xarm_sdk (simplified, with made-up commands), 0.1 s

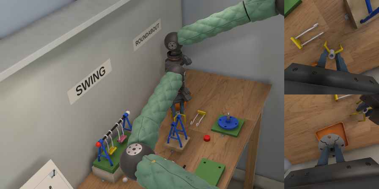R 846 -478 119, 0 0 -100, -1 100 0, 20. L 758 -341 44, 0 0 -100, 64 77 0, 27. Base. Camera 115 689 980, 52 -64 -56, -81 -58 -10
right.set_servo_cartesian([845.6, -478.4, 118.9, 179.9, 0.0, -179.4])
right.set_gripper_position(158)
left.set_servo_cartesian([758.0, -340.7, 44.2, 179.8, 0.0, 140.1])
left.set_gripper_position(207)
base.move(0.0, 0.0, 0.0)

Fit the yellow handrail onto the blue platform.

right.set_servo_cartesian([845.6, -478.4, 119.0, 179.9, -0.1, -179.4])
right.set_gripper_position(97)
left.set_servo_cartesian([758.2, -340.6, 47.4, 179.8, 0.0, 140.1])
left.set_gripper_position(137)
base.move(0.1, 0.0, 0.0)
